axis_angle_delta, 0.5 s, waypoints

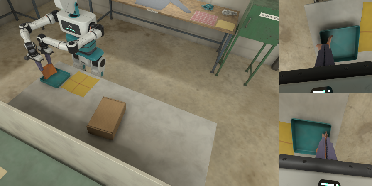R 505 -108 137, -5 0 -100, 3 -100 0, 4. L 398 -111 136, 4 0 -100, -3 100 0, 2. Base. Camera 1294 1176 1327, -61 -23 -75, -43 90 7

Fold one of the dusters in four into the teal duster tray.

right position: -0.1 3.4 -2.6; rotation: -1.00 -0.07 -0.04 3.8; gripper: 0.2
left position: -0.1 3.4 -2.6; rotation: -1.00 0.02 0.00 4.0; gripper: 0.0
base: 0.0 0.0 0.0
